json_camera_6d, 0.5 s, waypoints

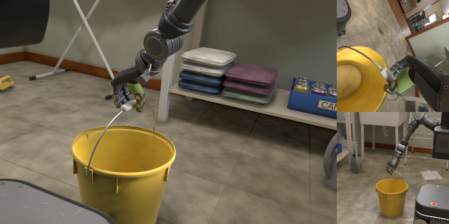R -102 -20 805, 5 81 59, -87 -25 42, 40, tips 16 19 113, 25 77 114, 6 73 114, -11 71 111, -28 72 99. Camera 661, 11 -93 -35
{"arm": {"position": [-0.102, -0.020, 0.805], "rotation": [-0.485, 0.537, -0.690, -0.873, -0.251, 0.418], "gripper": 0.040, "thumb": [0.016, 0.019, 0.113], "index": [0.025, 0.077, 0.114], "middle": [0.006, 0.073, 0.114], "ring": [-0.011, 0.071, 0.111], "little": [-0.028, 0.072, 0.099]}}

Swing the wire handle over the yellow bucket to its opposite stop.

{"arm": {"position": [-0.149, -0.024, 0.831], "rotation": [-0.383, 0.550, -0.742, -0.849, 0.106, 0.517], "gripper": 0.056, "thumb": [0.016, 0.013, 0.114], "index": [0.025, 0.087, 0.113], "middle": [0.006, 0.087, 0.114], "ring": [-0.011, 0.087, 0.111], "little": [-0.028, 0.086, 0.096]}}
